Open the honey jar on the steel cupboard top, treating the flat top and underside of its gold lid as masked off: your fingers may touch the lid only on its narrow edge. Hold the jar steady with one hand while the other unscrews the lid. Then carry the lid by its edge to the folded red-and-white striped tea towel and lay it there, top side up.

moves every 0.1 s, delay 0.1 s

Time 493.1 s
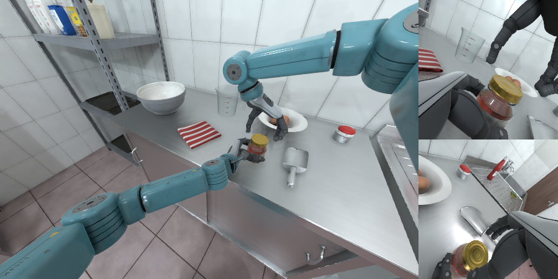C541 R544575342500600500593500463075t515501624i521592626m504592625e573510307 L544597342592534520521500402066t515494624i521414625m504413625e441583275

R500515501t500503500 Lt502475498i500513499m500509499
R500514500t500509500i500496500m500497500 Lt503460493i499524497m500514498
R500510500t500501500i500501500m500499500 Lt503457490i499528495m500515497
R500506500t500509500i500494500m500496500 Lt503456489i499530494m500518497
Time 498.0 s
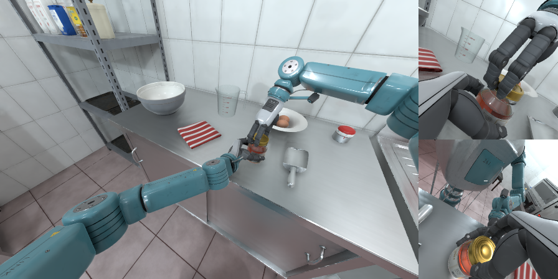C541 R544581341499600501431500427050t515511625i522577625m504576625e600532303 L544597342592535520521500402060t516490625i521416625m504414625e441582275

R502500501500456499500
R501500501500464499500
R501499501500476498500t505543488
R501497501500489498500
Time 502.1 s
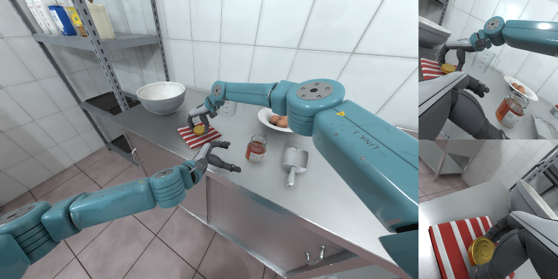C541 R486599378499600500411499545052t515508624i520576626m504575625e554537315 L517586326592534520521500402094t515507624i521399626m504399626e410580269

Rt501500500i500501500m500501500
Rt501499500i500502500
R500503500t501499500i500503500m500502500
Rt500498500i500503500m500503500
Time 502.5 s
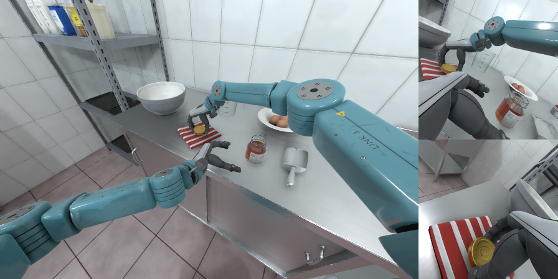C541 R486599378499600500411499545055t515506624i521576626m504576625e554537315 L517586326592534520521500402094t515507624i521399626m504399626e410580269

Rt500496500i499509500m500509500
Rt500493500i500516500m500515500
Rt500496500i500517499m500516499
Rt500501500i501514499m500512499
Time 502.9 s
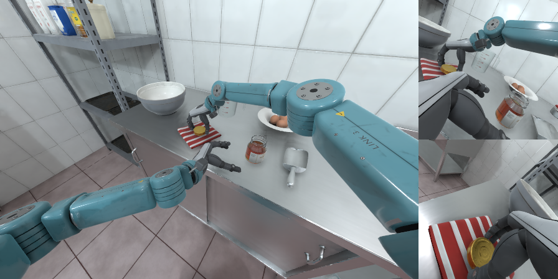C541 R487599379499600500411499545066t515502624i520583626m504584625e553537315 L517586326592534520521500402094t515507624i521399626m504399626e410580269

R500501499t500499500i501507499m500512499 L500500500
R500494499i500501500m500509500
R500486499t500497500i500500501m500507500
R502476498t500498500m500499501
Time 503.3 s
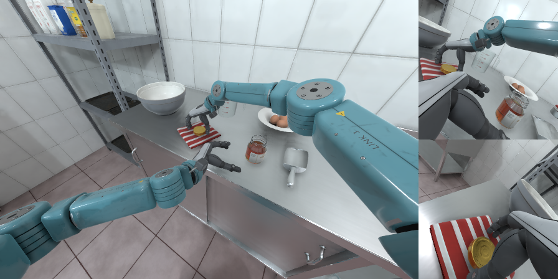C541 R487598378500600500411500545083t515499624i521596625m504600624e554537315 L517586326592534520521500402094t515507624i521399626m504399626e410580269

R503469495t500499500m500495501
R505466489e515473496
R507466485e518469494
R509473485
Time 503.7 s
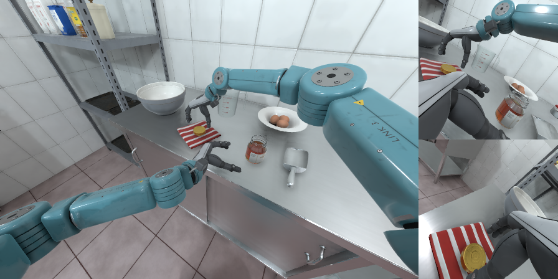C541 R488586376500600500411500545084t515497624i521596626m504597625e558528314 L517586325592534520521500402094t515507624i521399626m504399626e410580269

R507482487m500499500
R504491492
hold
R500500500
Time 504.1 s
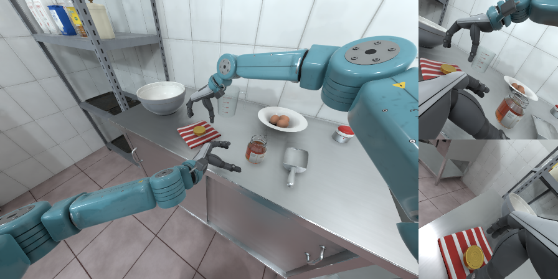C541 R491577370500600500411500545083t515497624i521596626m504596625e564520312 L517586325592534520521500402094t515507624i521399626m504399626e410580269

hold
hold
hold
hold
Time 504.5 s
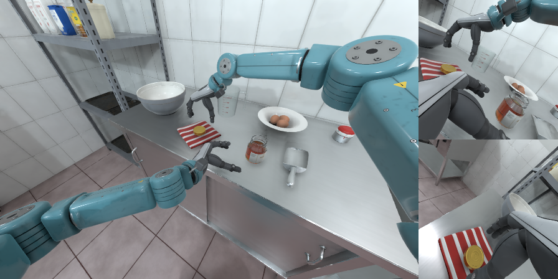C541 R491577370500600500411500545083t515497624i521596626m504596625e564520312 L517586325592534520521500402094t515507624i521399626m504399626e410580269

hold
hold
hold
hold
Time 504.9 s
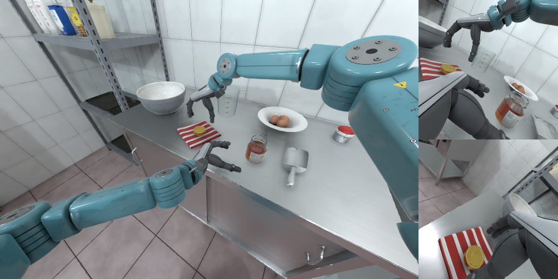C541 R491577370500600500411500545083t515497624i521596626m504596625e564520312 L517586325592534520521500402094t515507624i521399626m504399626e410580269

done
